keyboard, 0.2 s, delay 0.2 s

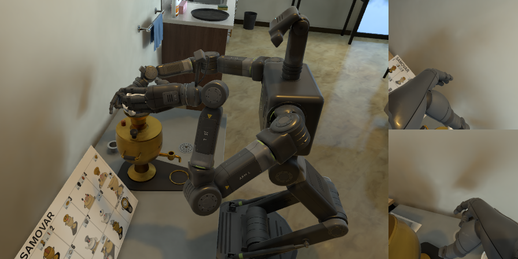R -276 714 1062, 0 62 -79, -100 0 0, 56, tips 15 -2 124, 15 95 125, 7 44 74, -10 40 66, -22 39 59. L -129 406 738, -65 24 72, 74 1 67, 96, tips 15 12 123, 21 -106 124, 4 -106 125, -13 -107 122, -28 -104 102. Base. Camera 921, 4 60 80, 100 -6 0

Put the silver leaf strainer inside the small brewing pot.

R> a9 f41 w12 k1 e5 x1
